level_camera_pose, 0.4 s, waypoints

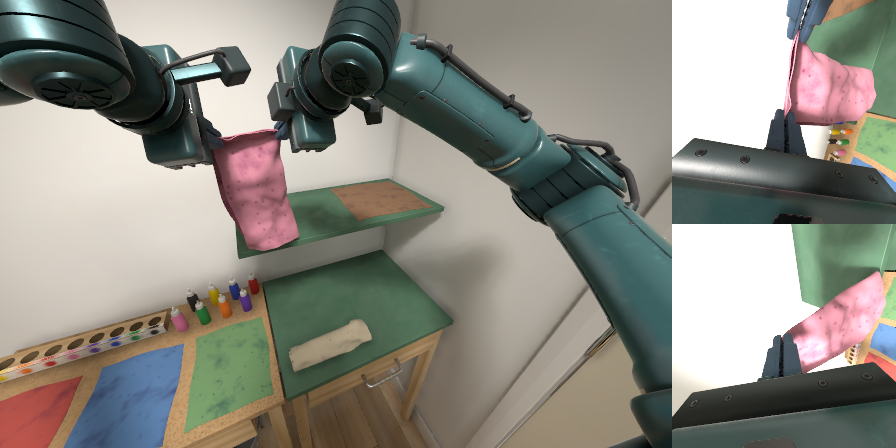R -89 53 402, -53 42 74, 17 90 -40, 2. L -188 59 361, -9 42 90, 16 90 -41, 3. Base. Head -12 30. Camera 1461, 0 50 87, 100 0 0
R478513350447542574517590460002 L453515340491542590516590459003 B500500500 E500500

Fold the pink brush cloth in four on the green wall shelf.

R478507350448545572518589457000 L453508340492546589517588456000
